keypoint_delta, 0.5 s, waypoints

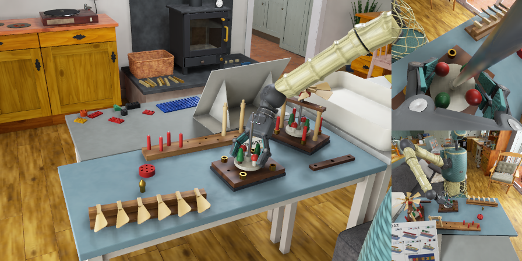R 178 644 1079, -40 74 -55, -81 0 58, 88. Base. Camera 705, 1 45 89, 100 -1 0

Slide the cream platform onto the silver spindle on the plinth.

R500502500515499490485499511 B500500500
